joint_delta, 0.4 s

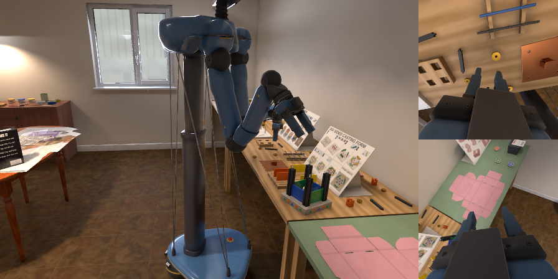R joints 30 15 142 0 -112 0, 463 -436 1257, 61 -35 -71, -50 -87 0, 60. L joints 53 2 99 0 -102 -54, 304 507 920, 0 -1 -100, -2 -100 1, 32. Torso joints 815. Base. Camera 429 -1400 1523, -29 90 -31, 95 31 1

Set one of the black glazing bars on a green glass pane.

R500500499500500500500 L597589326497590467500 B500500500
